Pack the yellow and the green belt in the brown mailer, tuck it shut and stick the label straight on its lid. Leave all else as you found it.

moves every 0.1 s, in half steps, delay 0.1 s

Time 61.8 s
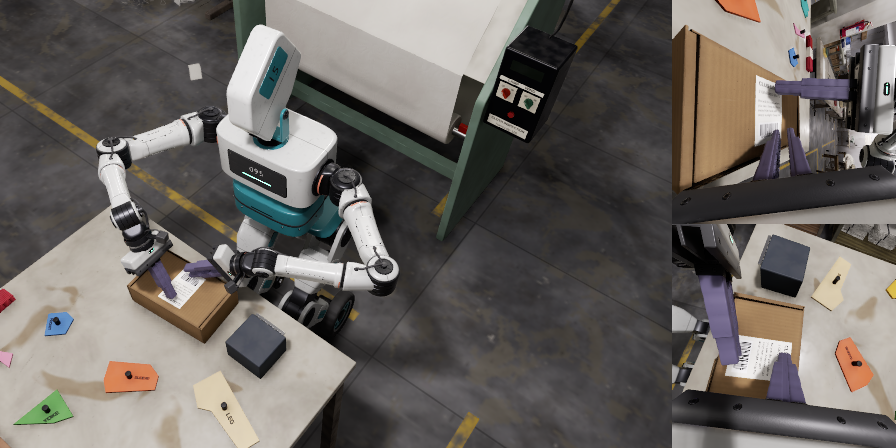C551 R403856471532590470449490415000e353811558 L409854486417551523451414514013e539822465

R499524532 L472522490
R496518502 L497520504e497498499
R484506479 L511508521
R475506461 L523510538
R473504453 L527510547
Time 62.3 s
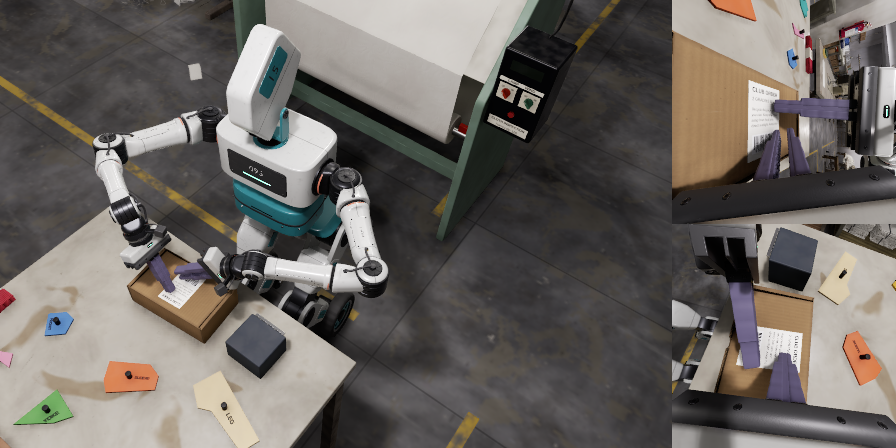C551 R401858472533590471449491414000e351813560 L406856487417550522452414514012e537822464

R479506466 L520508533
L509508518
hold
hold
R495490498 L505496504495506496500
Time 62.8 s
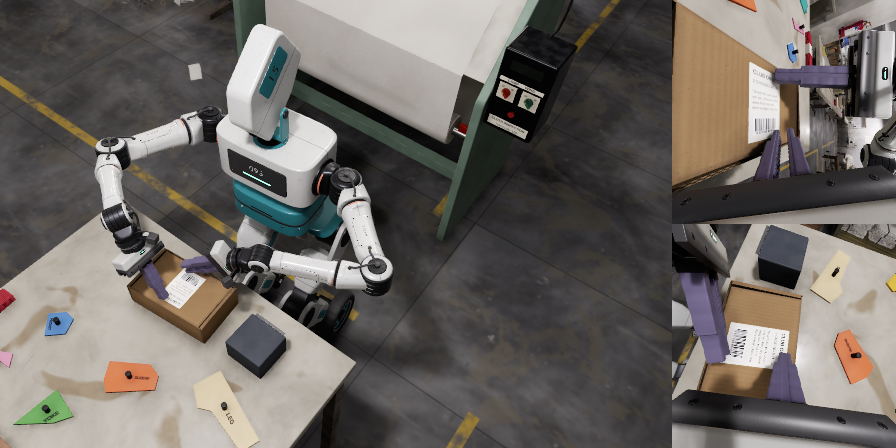C551 R399858467533590471449491414000e354813557 L409856492417551522451414514012e540821465

R488474502499500503540 L510486501488512495500
R481454515498500501540 L515470494482518496500
R470442530500500500540 L521460489478522496540
R458442545500500500540 L531458481476524497540
R451444556500500500540e475476550 L544460472474524498540
